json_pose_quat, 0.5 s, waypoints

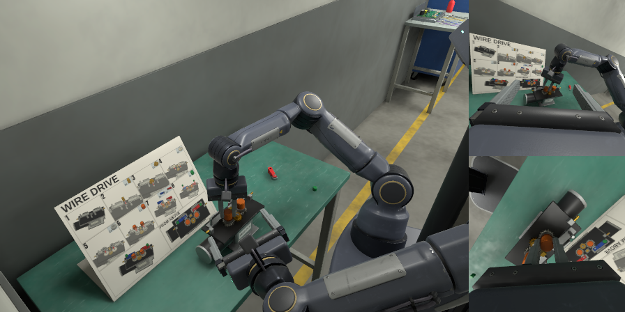R 496 19 941, 0 0 -100, 88 48 0, 24. L 371 236 1144, 65 -73 -21, -68 -68 26, 110. Base. Camera 196 664 1664, 32 -75 -59, -93 -38 -2
{"right": {"position": [0.496, 0.019, 0.941], "rotation": [0.001, -0.510, -0.860, 0.000], "gripper": 0.024}, "left": {"position": [0.371, 0.236, 1.144], "rotation": [0.330, 0.747, -0.221, 0.533], "gripper": 0.110}, "base": [0.000, 0.000, 0.000]}

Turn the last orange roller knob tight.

{"right": {"position": [0.496, 0.018, 0.941], "rotation": [0.002, -0.891, -0.454, -0.001], "gripper": 0.000}, "left": {"position": [0.371, 0.235, 1.144], "rotation": [0.329, 0.747, -0.221, 0.534]}}
